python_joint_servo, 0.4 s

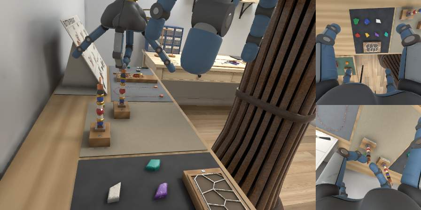R joints 36 95 -99 100 -87 80 -166, 690 -122 160, 0 0 -100, 64 77 0, 14, tips 0 -17 163, 146 0 158, 0 17 163, -146 0 157. L joints -40 93 80 95 -86 -98 58, 753 278 292, 11 -4 -99, 38 -92 8, 195, tips 0 110 179, 110 0 179, 0 -110 179, -110 0 179. Torso joints 352. Camera 952 411 319, -55 -72 -42, -82 56 12
right.servo_j([0.626, 1.663, -1.722, 1.751, -1.513, 1.401, -2.899])
right.gripper.move(0.014)
right.move_thumb(0.000, -0.017, 0.163)
right.move_index(0.146, 0.000, 0.158)
right.move_middle(0.000, 0.017, 0.163)
right.move_ring(-0.146, 0.000, 0.157)
left.servo_j([-0.704, 1.616, 1.396, 1.656, -1.510, -1.709, 1.020])
left.gripper.move(0.195)
left.move_thumb(0.000, 0.110, 0.179)
left.move_index(0.110, 0.000, 0.179)
left.move_middle(0.000, -0.110, 0.179)
left.move_ring(-0.110, 0.000, 0.179)
torso.move(0.352)

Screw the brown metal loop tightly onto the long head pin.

right.servo_j([0.626, 1.660, -1.725, 1.753, -1.516, 1.397, -2.896])
right.gripper.move(0.015)
right.move_index(0.145, 0.000, 0.158)
right.move_middle(0.000, 0.017, 0.162)
right.move_ring(-0.145, 0.000, 0.158)
